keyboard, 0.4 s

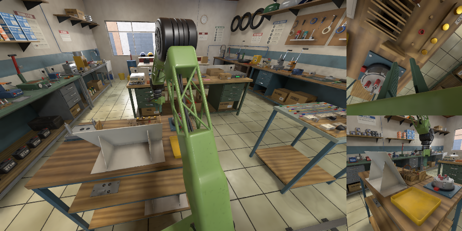R -122 493 840, -1 100 1, -83 -1 56, 27. Base. Head -22 32. Camera 623, 0 54 84, 100 0 0

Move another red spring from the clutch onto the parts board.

> d93 f2 s1 e26
